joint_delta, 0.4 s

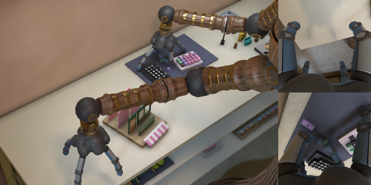R joints 63 32 -73 77 31 -87 -140, 642 -429 17, 0 0 -100, -83 56 0, 9, tips 0 -14 163, 141 0 162, 0 14 163, -143 0 160. L joints -42 45 87 98 -45 -98 39, 630 358 157, 0 0 -100, 0 -100 0, 195, tips 0 110 179, 110 0 179, 0 -110 179, -110 0 179. Torso joints 531. Base. Camera 151 1156 1469, 25 -65 -72, -92 -39 3

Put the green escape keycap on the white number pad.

R512505505550504452514491t500503498i492500506m500494496r513500509 B500500500
